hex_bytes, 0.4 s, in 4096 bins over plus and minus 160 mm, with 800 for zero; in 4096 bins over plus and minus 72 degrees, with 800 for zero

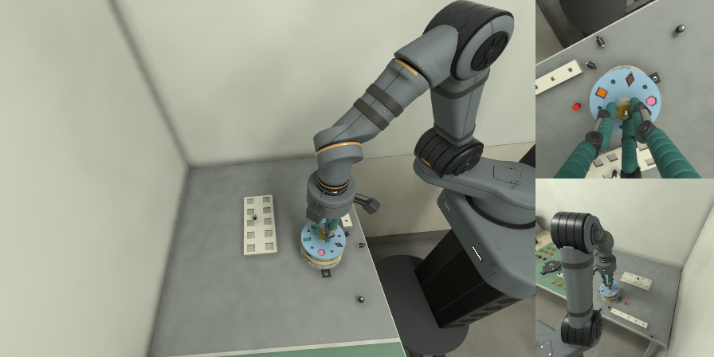R 97 604 340, 0 100 1, 35 1 -94, 24. Base. Camera 711, -7 74 67, 100 9 0

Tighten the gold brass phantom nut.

8057FB7F58017FBD19E0A800800800
